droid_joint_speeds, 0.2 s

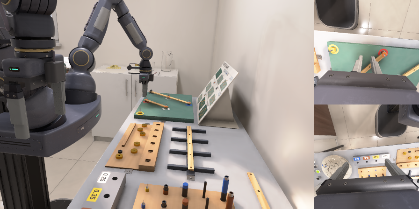R joints 16 -10 -15 113 -21 67 -25, 268 -420 255, 0 0 -100, 0 100 0, 110. L joints 18 17 -17 120 -22 33 -16, 321 393 89, 0 1 -100, -2 100 1, 25. Torso joints 530. Base. Camera 538 -801 430, -12 94 -31, 99 13 4

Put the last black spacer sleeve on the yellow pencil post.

[0.00, 0.00, 0.00, 0.00, 0.00, 0.00, 0.00, 0.00, -0.71, -0.01, -0.04, 0.43, -0.32, -0.16, 0.99, 0.77, 0.000, 0.000, 0.000, 0.00]
